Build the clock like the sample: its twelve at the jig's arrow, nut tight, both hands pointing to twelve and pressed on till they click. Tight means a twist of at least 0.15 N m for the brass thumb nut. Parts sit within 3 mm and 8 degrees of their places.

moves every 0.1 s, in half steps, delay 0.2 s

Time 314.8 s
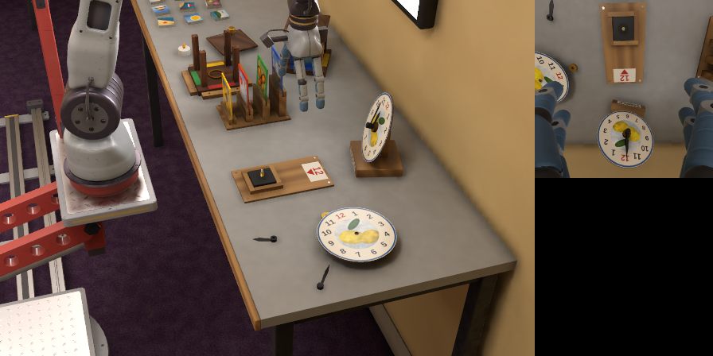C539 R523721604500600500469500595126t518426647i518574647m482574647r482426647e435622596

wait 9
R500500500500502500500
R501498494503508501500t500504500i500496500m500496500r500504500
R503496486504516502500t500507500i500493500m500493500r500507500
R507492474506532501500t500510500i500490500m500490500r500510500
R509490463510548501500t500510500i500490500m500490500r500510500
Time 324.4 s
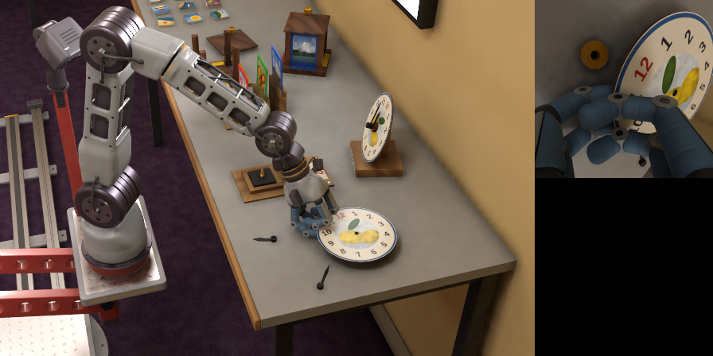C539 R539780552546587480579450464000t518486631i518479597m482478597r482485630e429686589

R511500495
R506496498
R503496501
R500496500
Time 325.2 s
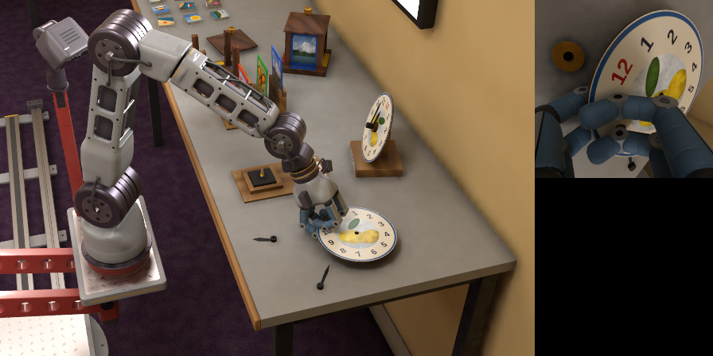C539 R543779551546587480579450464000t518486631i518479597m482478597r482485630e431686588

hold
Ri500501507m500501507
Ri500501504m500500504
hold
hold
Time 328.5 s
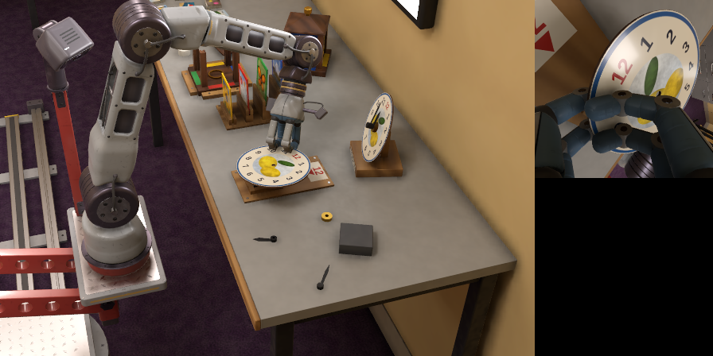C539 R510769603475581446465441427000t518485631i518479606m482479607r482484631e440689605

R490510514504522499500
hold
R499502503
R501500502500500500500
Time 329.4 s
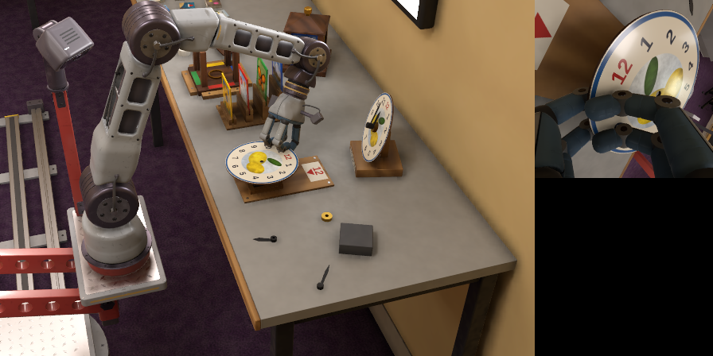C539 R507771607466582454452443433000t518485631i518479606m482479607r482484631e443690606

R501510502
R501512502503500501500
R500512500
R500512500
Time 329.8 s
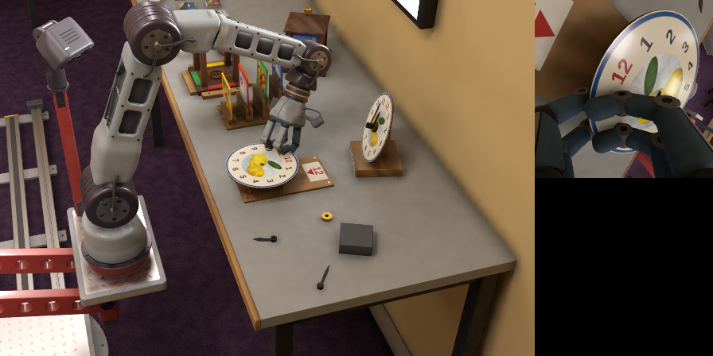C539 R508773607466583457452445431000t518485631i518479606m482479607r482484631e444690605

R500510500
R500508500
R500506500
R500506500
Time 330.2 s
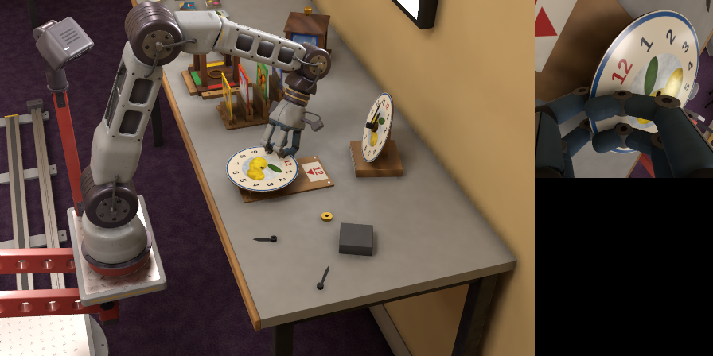C539 R508776607466584457452445431000t518485631i518479606m482479607r482484631e445691606

hold
hold
hold
hold
R500500500
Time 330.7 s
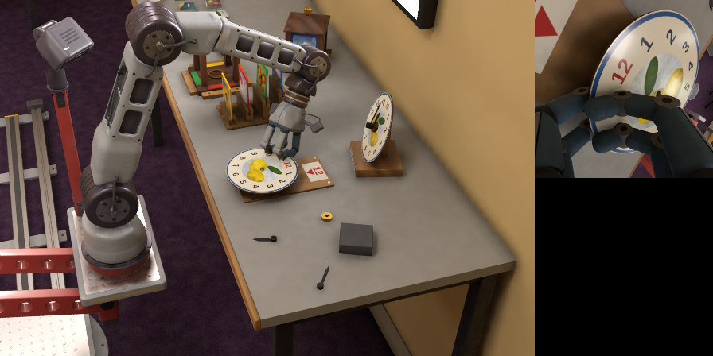C539 R508777607466584457452445431000t518485631i518479606m482479607r482484631e445691606

R499502498
hold
R500502500
R500504500
R500506500
R500506500
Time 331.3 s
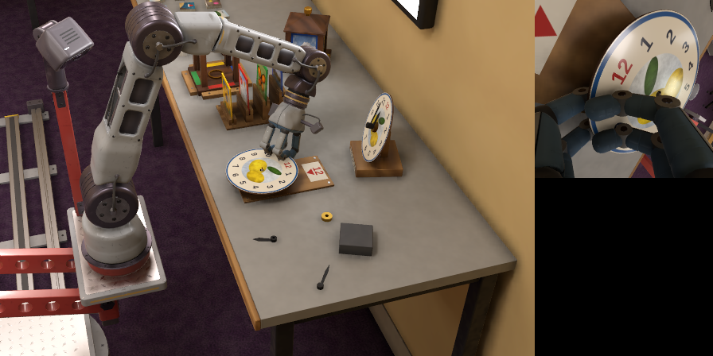C539 R508777607466584457452445431000t518485631i518479606m482479607r482484631e445691606

R500506500
hold
hold
R500500500
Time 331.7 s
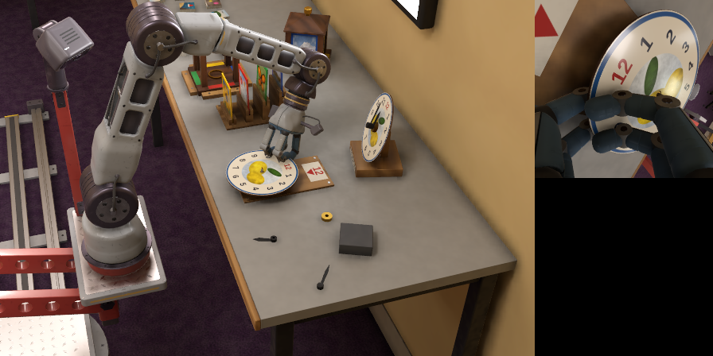C539 R508778607466584457452445431000t518485631i518479606m482479607r482484631e445691606

R500502500
hold
hold
Ri500499497m500499497
Ri500498491m500497491
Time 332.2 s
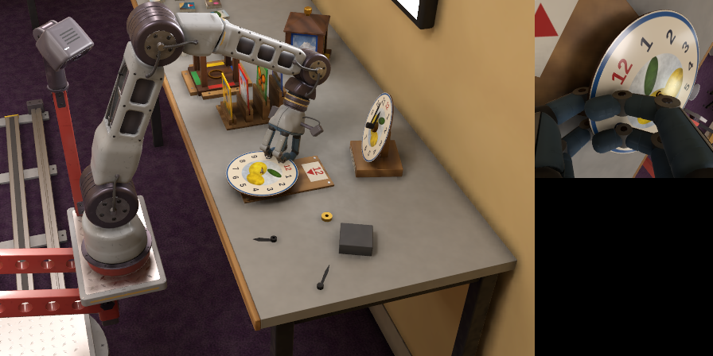C539 R508779607466584457452445431000t518485631i518479606m482479607r482484631e445691606

hold
Rm500498494
hold
Ri500499499
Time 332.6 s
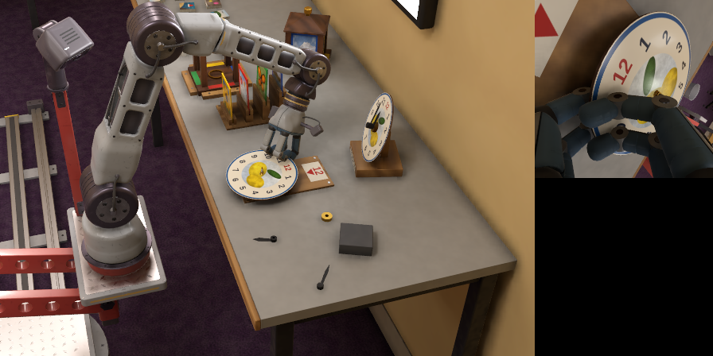C539 R508779607466584457452445431000t518485631i518478598m482477599r482485631e445691606

Rm500500499
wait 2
R506500508
R512500518
R523500531
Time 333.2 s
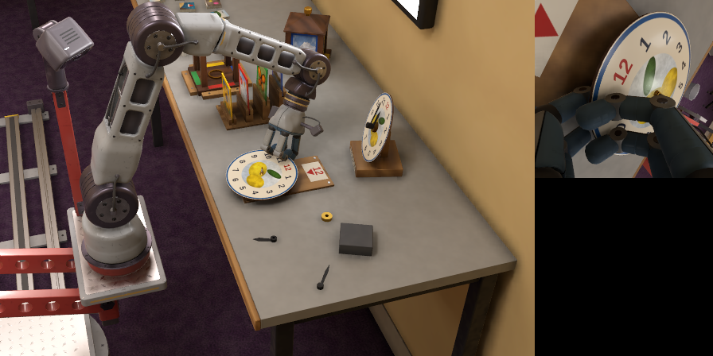C539 R508779607466584457452445431000t518486631i518477597m482477598r482485631e446691606

R528498539499500498500
R525500534
R515500523
R508500512
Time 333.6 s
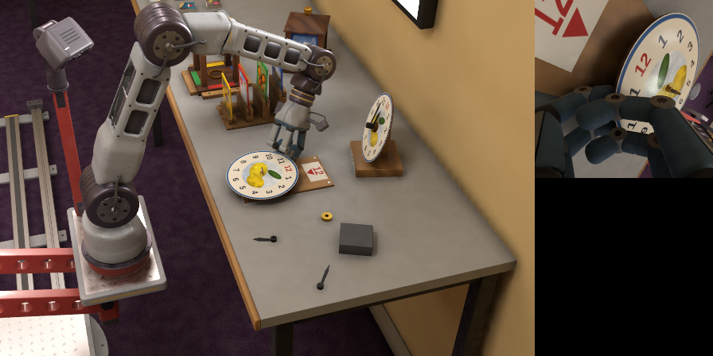C539 R512778614466584457452445432000t518486631i518477597m482477598r482485630e451693610

hold
hold
hold
R500492500t500502500i500511516m500511516r500503500
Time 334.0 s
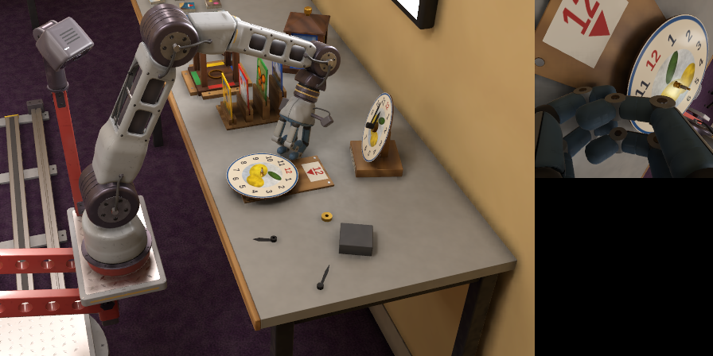C539 R514779616466584457452445432000t518486631i518477597m482477598r482485630e452694610

R501482497t500499500i500536533m500537532r500499500
R506474487503496498500t500495500i500538528m500541530r500495500
R511470473507494496500t500491500i500530517m500531517r500491500
R519472452513490491500t500490500i500524507m500522506r500490500
R527480429520486487500r500493500
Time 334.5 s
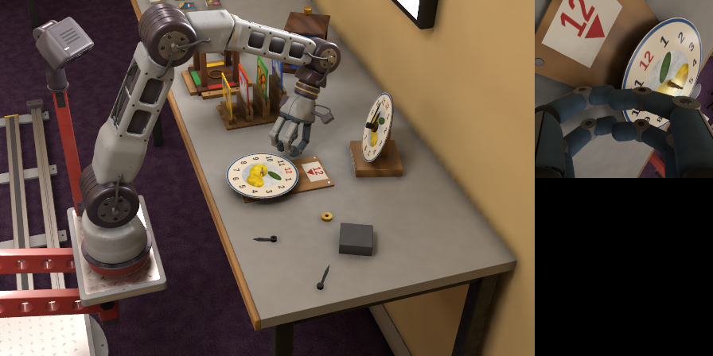C539 R515775614468585458453447430008t518483631i518507626m482509628r482483631e449693608

R534488413523482485500
R538498405527478482500
R539506403529478483500
R539514403529478486500m500501500
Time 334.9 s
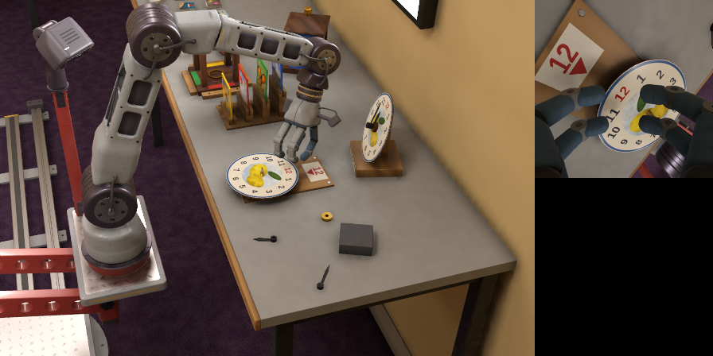C539 R521771599480593468456463418034t518474631i518525630m482524631r482475631e442689600

R538524405529478486500
R537530411527480487500
R530532425524482489500
R524530441519486492500
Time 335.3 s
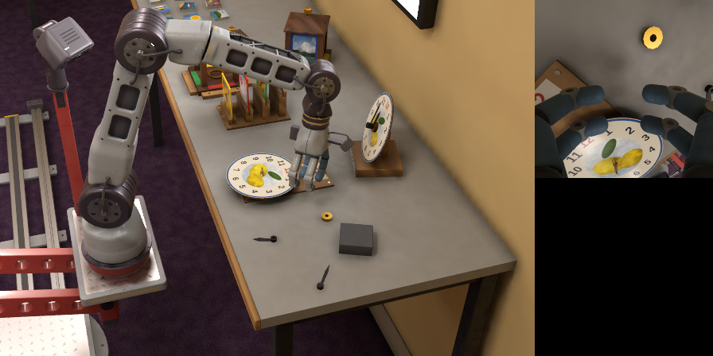C539 R530775579494599488468487406035t518474631i518525630m482525631r482475631e442689591

R515522464511492495500
R508516483506496498500
hold
hold
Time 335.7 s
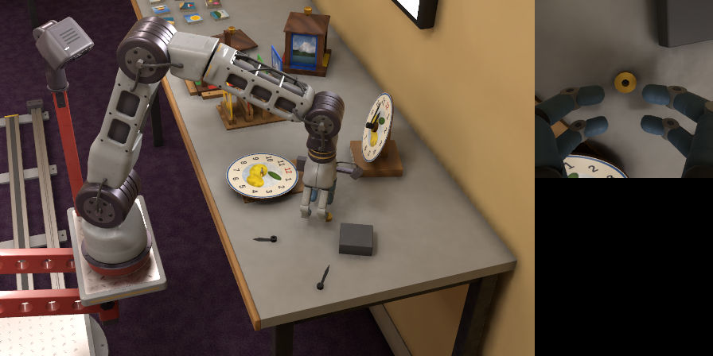C539 R534781569500600500475500403035t518474631i518525630m482525631r482475631e445690587

R500500500
hold
hold
R501504502
R501510502
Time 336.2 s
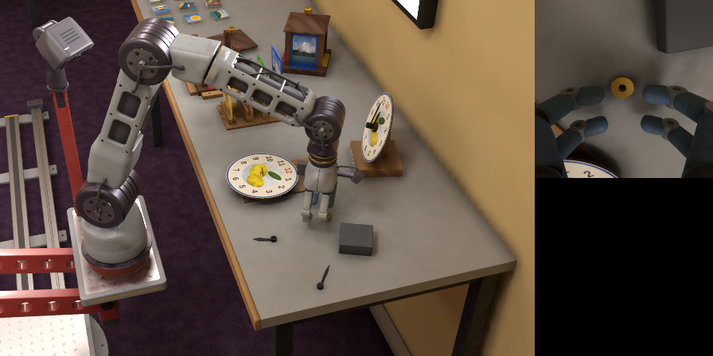C539 R534781568500600500476500403035t518474631i518525630m482525631r482475631e446690587

R499512503
R498510501
R500510500
R500508500
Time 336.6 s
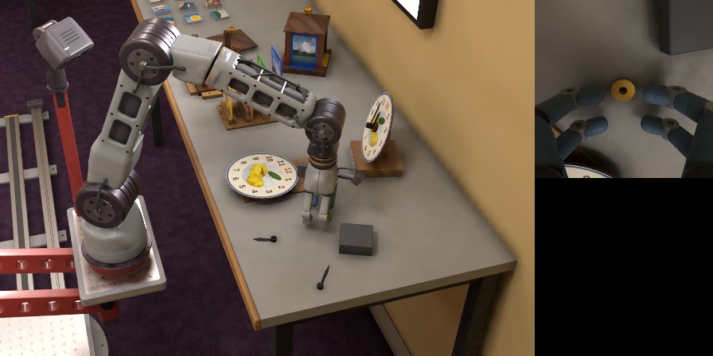C539 R534783569500600500476500403035t518474631i518525630m482525631r482475631e446691587

R500506500499500498500
R500506500
R500506500
R500506500
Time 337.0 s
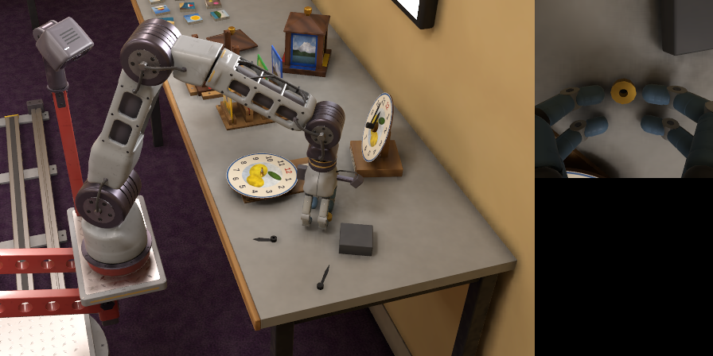C539 R534785569500600500476500403035t518474631i518525630m482525631r482475631e446691587

R500500500
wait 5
Rt500504500i500497500m500497500r500503500
Rt500505500i500495500m500495500r500505500
Rt500505500m500495500
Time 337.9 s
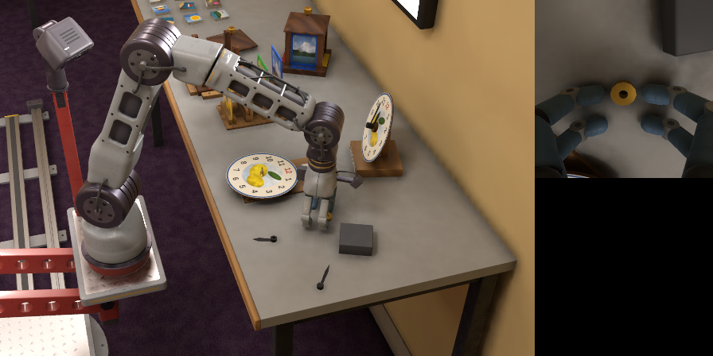C539 R535785569500600500476500403034t518475631i518525630m482525631r482475630e446691587

Ri500495500m500495500r500505500
Rt500502500i500495500m500495500r500505500
Rt500502500i500495500m500495500r500505500
Rt500503500i500495500m500495500r500505500
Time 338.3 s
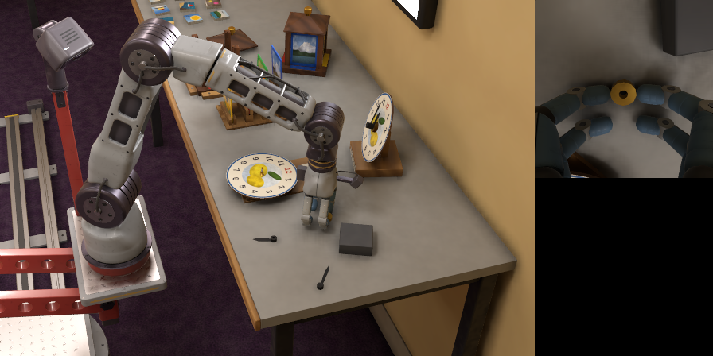C539 R534785569500600500476500403023t518480631i518519630m482519631r482481630e446691587

Rt500499500i500501500m500495500r500505500
R500502500i500501500m500495500r500505500
Rm500495500r500505500
Rm500495500r500505500
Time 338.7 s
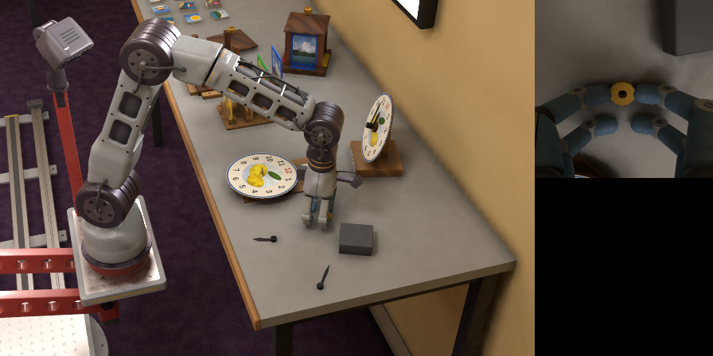C539 R535785569500600500476500403022t518480631i518518631m482513631r482487630e446691587

R500502500m500495500r500505500
Rm500495500r500505500
Rt500502500i500499500m500498500r500502500
Rt500506498i500494497m500496497r500504497
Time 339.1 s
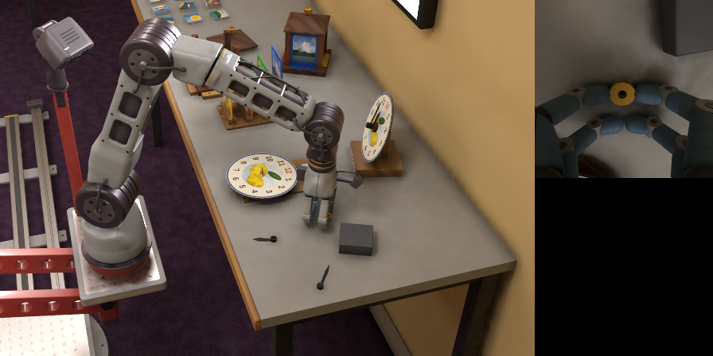C539 R534785568500600500476500403022t518480631i518518631m482507631r482493631e446691587

Rt500510496i500488494m500490494r500509494
Rt500511495i500484492m500487491r500513491
R500502500
Rt500510495m500487492r500513492
hold
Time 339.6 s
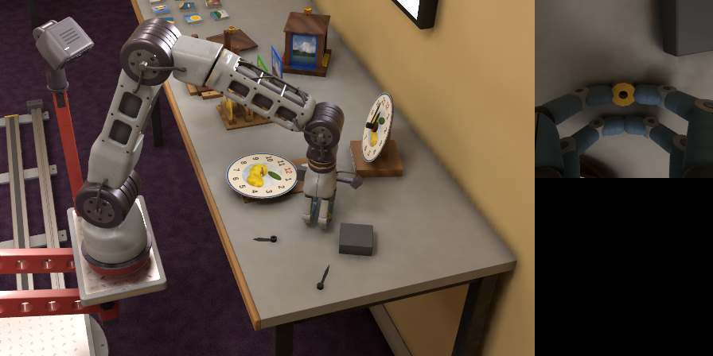C539 R535785569500600500476500403018t518483630i518517630m482506629r482494629e446691587

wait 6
R500500500500498500500
R500494500500496500500
R498486504501482502500
R494478506500464500500
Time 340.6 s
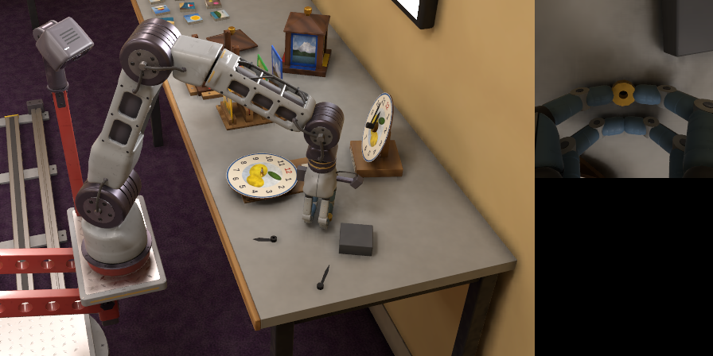C539 R534785569501600500477500403018t518483630i518517630m482506630r482494629e446691587

R491474511500440500500
R487470516500420500500
R484472520500406500500
R483472521500398500500
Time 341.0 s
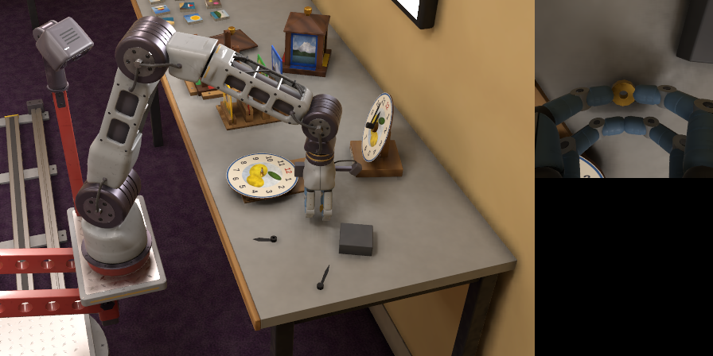C539 R533781570500600500509500400018t518483630i518517630m482506630r482494629e444690588

R483474521501394502500
R482472519499394503500
R483472521500392500500
R483474521500392500500
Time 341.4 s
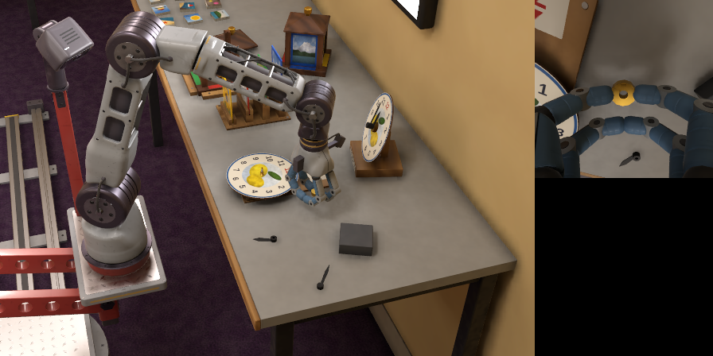C539 R529774575500600500581500441018t518483630i518517630m482506630r482494629e438688590

R480476520500394500500
R481480522501394502500
R479486526501392502500
R477492527500392500500
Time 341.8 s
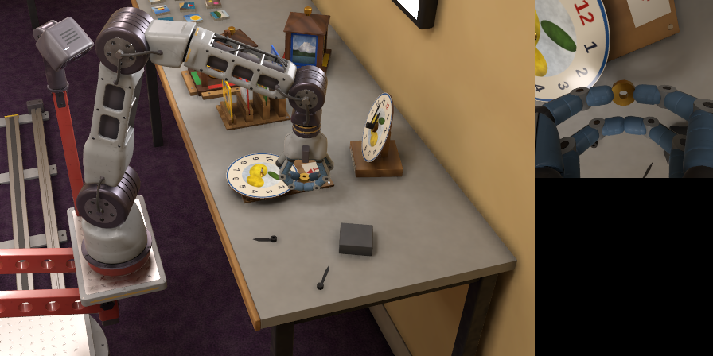C539 R525769580500600500599500515018t518483630i518517630m482506630r482494629e432687591

R475496528500394500500
R475498528500394500500
R475500528500392500500
R475500528500392500500
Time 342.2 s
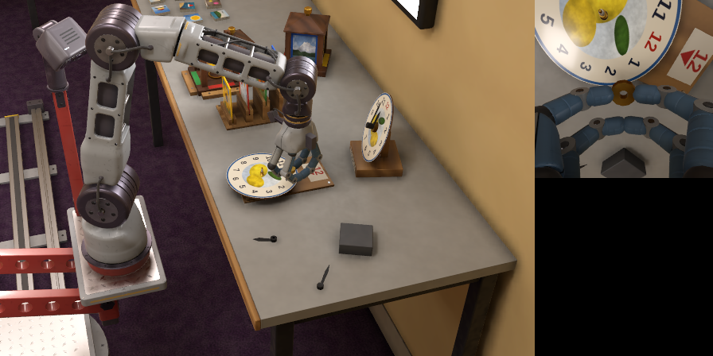C539 R520768586500600500559500581018t518483630i518517630m482506630r482494629e427686593

R475502528500394500500
R475500528500394500500
R474500529500392500500
R474502529500392500500
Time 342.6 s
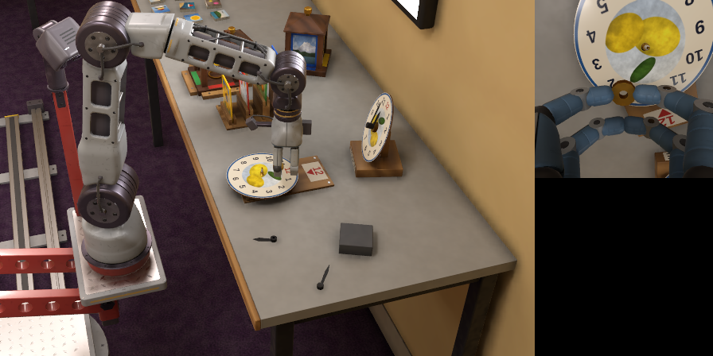C539 R515768592501600500485500599018t518483630i518517630m482506630r482494629e421685594

R474502529500394500500
R478502529500396500500
R480502525500408500500
R483504521500426500500
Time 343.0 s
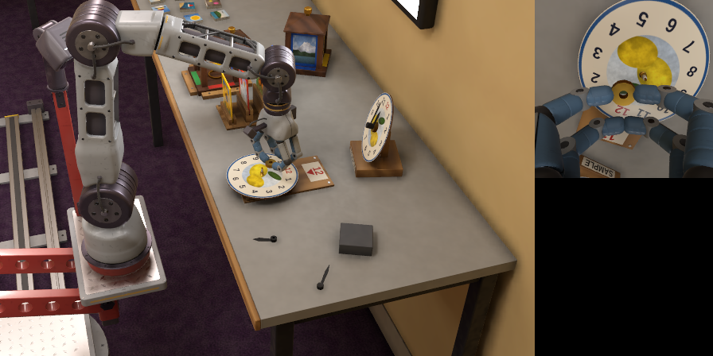C539 R510768598501600500426500567018t518483630i518517630m482506630r482494629e417685594

R487506513500450500500
R493504507500470500500
R497502502500486500500
hold
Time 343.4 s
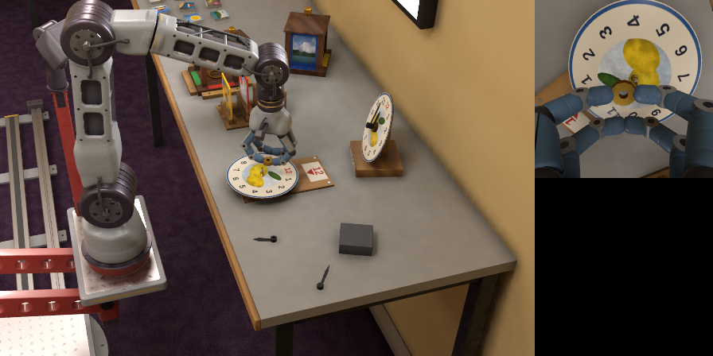C539 R507769601501600500403500523018t518483630i518517630m482506630r482494629e414684594

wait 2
R498500501
R494502502
R491504501
R491506501499500503500
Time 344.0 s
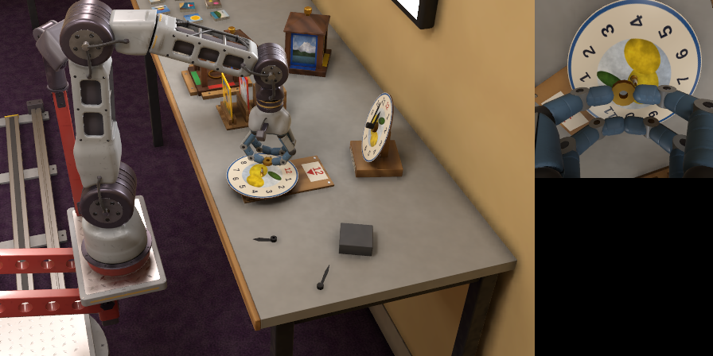C539 R506769602501600500402500521018t518483630i518517630m482506630r482494629e413684594

R489506502
R491508501
R493506500
R496508501
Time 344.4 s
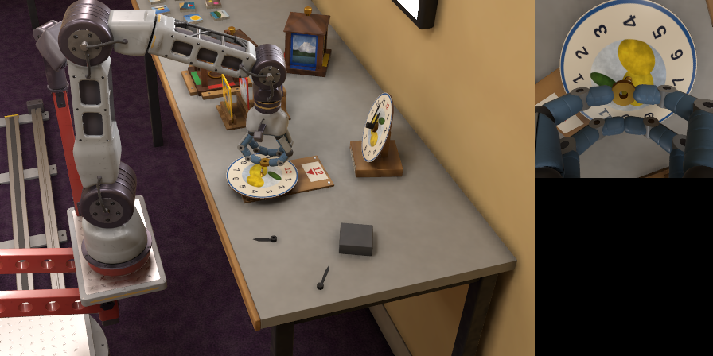C539 R504771602499600500402499521018t518483630i518517630m482506630r482494629e412684594

R497510502
R498512501
R500510500
R500510500
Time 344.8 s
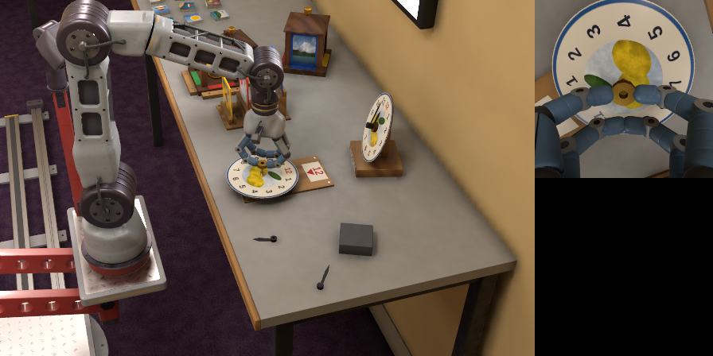C539 R503773602499600500402499521018t518483630i518517630m482506630r482494629e412684594

R500510500
R500510500
R500508500
R500508500
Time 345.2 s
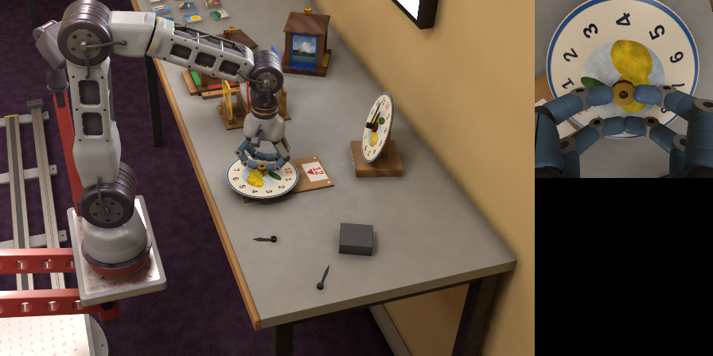C539 R503775602499600500402499521018t518483630i518517630m482506630r482494629e413684594

R500508500
R500506500
R500504500
R500504500
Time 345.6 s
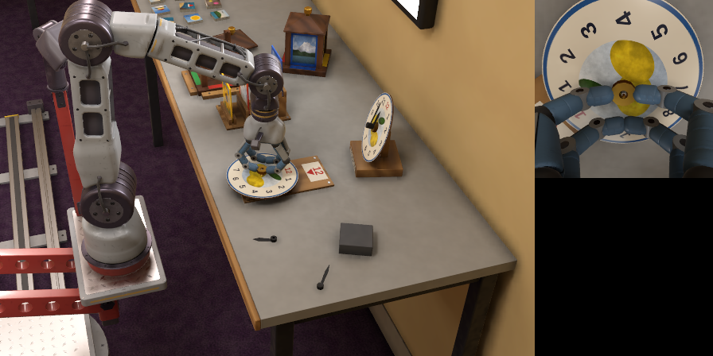C539 R503777602499600500402499521018t518483630i518517630m482506630r482494629e414684594

R500504500
R500504500
R500504500
hold
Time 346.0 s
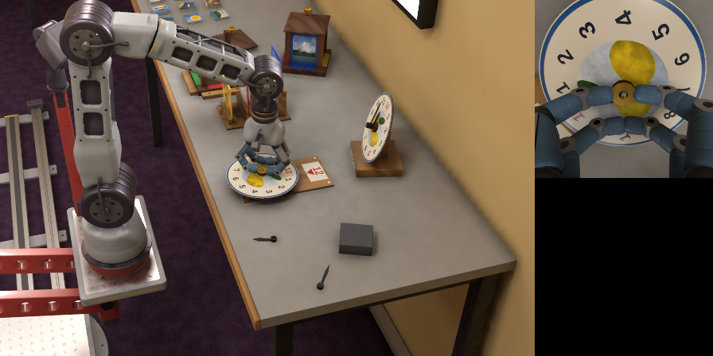C539 R503777602499600500402499521018t518483630i518517630m482506630r482494629e414684594

R500502500
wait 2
R502502499499514498500
R504502499501530497500
R508502497501552497500
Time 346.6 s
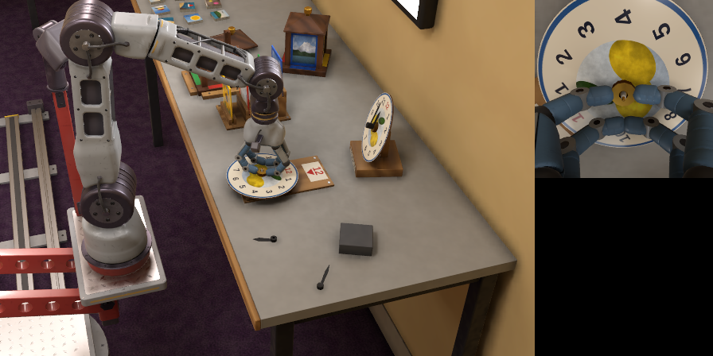C539 R503778602499600500402499522018t518483630i518517630m482506630r482494629e414684594

R511502495500574500500
R512502492500592500500
R511502488500604500500
R510502486500610500500
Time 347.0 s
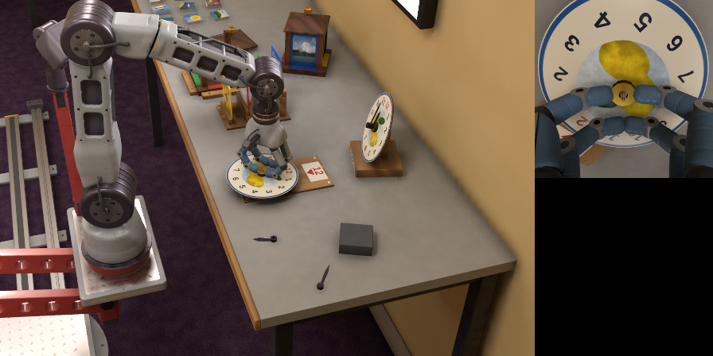C539 R505778601500600500421500561018t518483630i518517630m482506630r482494629e415684594

R506502484500612500500
R503500483500612500500
R501500483500610500500
R496500483499610498500
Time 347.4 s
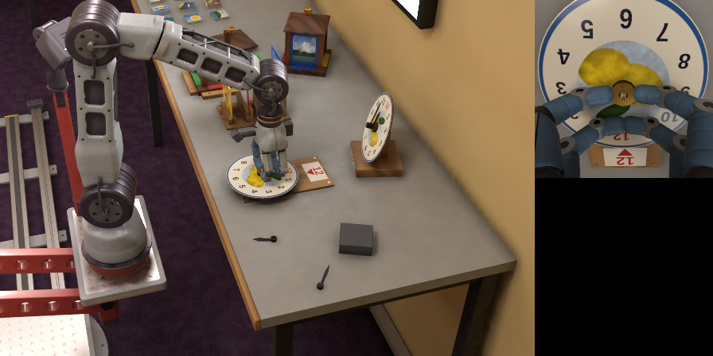C539 R507778598500600500489500599018t518483630i518517630m482506630r482494629e417685594

R495500484499610498500
R491500487500610500500
R488502489500612500500
R486500493500612500500
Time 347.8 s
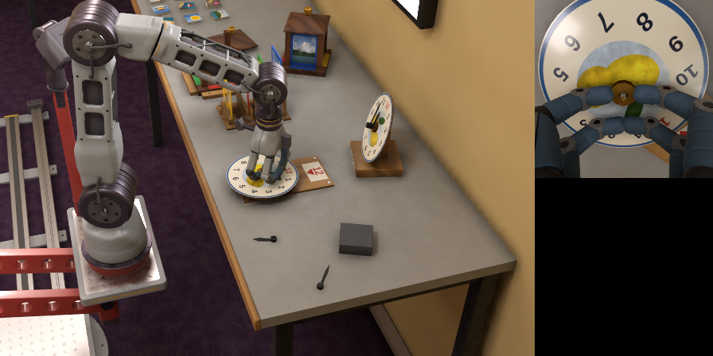C539 R506778595500600500564500577018t518483630i518517630m482506630r482494629e416684594

R484500494500610500500
R484500498500610500500
R484500501500610500500
R484500505500610500500
